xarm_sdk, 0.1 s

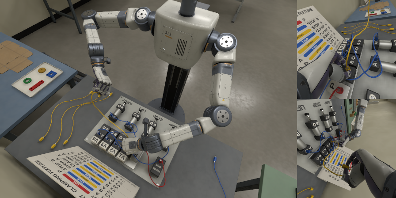R 531 -219 256, 75 -5 -66, 6 100 0, 2, tips 17 34 106, 18 58 107, 6 45 63, -10 43 55, -22 42 50. L 604 2 65, -26 -25 -93, -65 76 -2, 2, tips 15 -34 123, 16 -60 125, 7 -44 67, -10 -42 60, -21 -40 54. Base. Camera 814 211 897, -51 -26 -82, -50 87 3
right.set_servo_cartesian([530.9, -219.5, 256.5, -179.8, 48.3, 176.4])
right.set_gripper_position(22)
right.move_thumb(17.0, 33.7, 106.4)
right.move_index(18.4, 57.7, 107.3)
right.move_middle(6.5, 44.8, 62.9)
right.move_ring(-10.1, 43.0, 55.5)
right.move_little(-22.0, 41.7, 50.5)
left.set_servo_cartesian([604.1, 1.8, 64.6, -178.5, -21.0, -140.3])
left.set_gripper_position(22)
left.move_thumb(15.1, -34.1, 123.2)
left.move_index(16.3, -59.6, 124.8)
left.move_middle(6.6, -43.7, 67.0)
left.move_ring(-10.3, -41.9, 59.7)
left.move_little(-21.5, -39.7, 53.8)
base.move(0.0, 0.0, 0.0)

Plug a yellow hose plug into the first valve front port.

right.set_servo_cartesian([531.6, -214.5, 254.5, -179.8, 48.4, 176.5])
right.set_gripper_position(0)
right.move_thumb(17.9, 44.7, 100.4)
right.move_index(20.5, 47.7, 101.2)
right.move_middle(6.5, 45.3, 62.6)
right.move_ring(-10.2, 43.1, 55.1)
right.move_little(-21.8, 42.6, 49.9)
left.set_servo_cartesian([604.8, 4.0, 65.6, -178.7, -21.0, -140.3])
left.set_gripper_position(203)
left.move_thumb(15.1, -19.1, 124.2)
left.move_index(15.3, -73.6, 124.8)
left.move_middle(6.6, -43.5, 72.6)
left.move_ring(-10.4, -40.7, 65.2)
left.move_little(-21.5, -38.7, 56.8)
base.move(0.0, 0.1, 0.0)
